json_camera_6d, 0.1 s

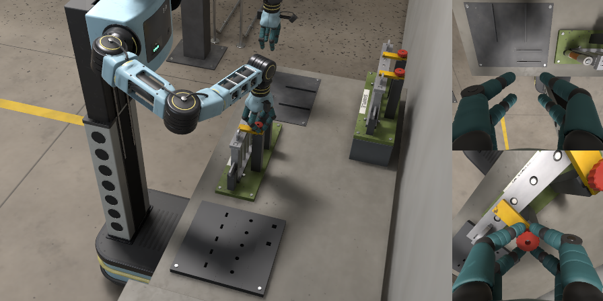R 102 -81 1742, 0 73 68, 87 -33 36, 4, tips 19 -10 130, 19 10 130, -19 11 129, -19 -9 130. L 157 -392 1976, 0 73 68, -31 65 -70, 33, tips 19 24 131, 19 -25 131, -19 -24 131, -19 24 131. Base. Camera 1319, 0 -73 -68
{"right": {"position": [0.102, -0.081, 1.742], "rotation": [-0.490, -0.595, 0.637, 0.872, -0.331, 0.361], "gripper": 0.004, "thumb": [0.019, -0.010, 0.130], "index": [0.019, 0.010, 0.130], "middle": [-0.019, 0.011, 0.129], "ring": [-0.019, -0.009, 0.130]}, "left": {"position": [0.157, -0.392, 1.976], "rotation": [0.952, 0.212, -0.221, -0.306, 0.648, -0.698], "gripper": 0.033, "thumb": [0.019, 0.024, 0.131], "index": [0.019, -0.025, 0.131], "middle": [-0.019, -0.024, 0.131], "ring": [-0.019, 0.024, 0.131]}, "base": [0.000, 0.000, 0.000]}

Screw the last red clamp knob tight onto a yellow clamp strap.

{"right": {"position": [0.103, -0.081, 1.741], "rotation": [-0.084, -0.677, 0.731, 0.996, -0.061, 0.058], "gripper": 0.001, "thumb": [0.018, -0.010, 0.131], "index": [0.019, 0.009, 0.130], "middle": [-0.019, 0.010, 0.130], "ring": [-0.019, -0.008, 0.130]}, "left": {"position": [0.157, -0.392, 1.976], "rotation": [0.952, 0.212, -0.221, -0.306, 0.648, -0.697], "gripper": 0.032, "thumb": [0.019, 0.024, 0.131], "index": [0.019, -0.025, 0.131], "middle": [-0.019, -0.024, 0.130], "ring": [-0.019, 0.023, 0.131]}, "base": [0.000, 0.000, 0.000]}
